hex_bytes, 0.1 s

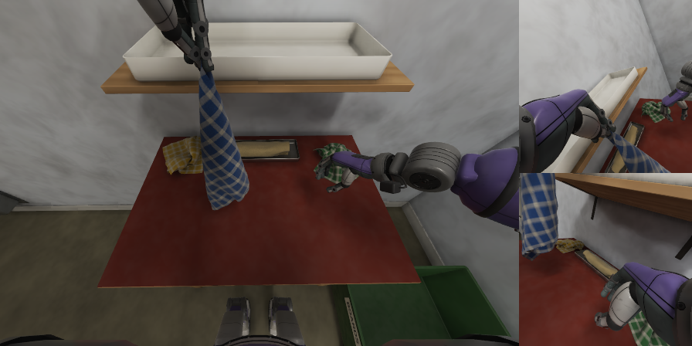R 189 417 268, -31 95 -4, -43 -10 90, 30, tips 15 24 124, 21 69 125, 4 69 125, -13 70 122. L -83 105 270, 17 97 18, -56 24 -79, 0, tips 14 -48 124, 26 -48 125, 4 -50 126, -13 -47 122. Base. Head 0 54. Camera 568, 0 81 58, 100 0 0

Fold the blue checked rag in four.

800800800800800800AF48008008008008008008008008008008008008088098007EF8208B0FFF800800800800800800800800800800800800800800800800800
